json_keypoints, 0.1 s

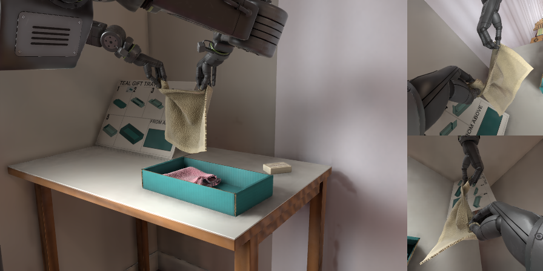R 605 -56 1000, 7 12 -99, 49 86 14, 0, tips 15 43 100, 19 50 105, 4 49 105, -11 45 103, -23 46 92. L 595 114 1001, 16 -13 -98, -76 61 -21, 0, tips 15 -43 100, 18 -54 107, 2 -41 102, -11 -41 102, -24 -43 92. Base. Camera -332 -656 1082, 82 53 -20, 54 -84 -1
{"right": {"points": [597.0, -70.4, 1118.7, 599.9, -64.5, 998.5, 609.7, -47.3, 1001.2], "thumb": [15.3, 42.6, 100.1], "index": [19.4, 50.2, 105.0], "middle": [4.3, 49.3, 105.3], "ring": [-10.5, 44.7, 102.9], "little": [-23.2, 45.5, 91.7]}, "left": {"points": [575.2, 130.0, 1118.2, 587.3, 120.1, 998.8, 602.6, 107.8, 1003.0], "thumb": [15.3, -43.2, 100.5], "index": [18.1, -53.9, 106.9], "middle": [2.3, -40.7, 101.9], "ring": [-10.6, -41.0, 102.4], "little": [-23.7, -43.2, 91.6]}, "base": [0.0, 0.0, 0.000]}

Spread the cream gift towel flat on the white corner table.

{"right": {"points": [600.1, -63.2, 1117.9, 603.0, -57.4, 997.7, 613.1, -40.3, 1000.4], "thumb": [19.3, 72.7, 75.9], "index": [16.1, 25.1, 92.7], "middle": [4.4, 35.9, 98.0], "ring": [-10.4, 44.2, 102.5], "little": [-23.2, 45.4, 91.7]}, "left": {"points": [570.9, 134.2, 1117.2, 582.2, 125.9, 997.6, 598.3, 114.7, 1001.6], "thumb": [20.2, -74.7, 74.6], "index": [16.0, -20.6, 90.5], "middle": [4.3, -36.0, 99.1], "ring": [-10.6, -40.9, 102.4], "little": [-23.6, -43.2, 91.6]}, "base": [0.0, 0.1, 0.000]}
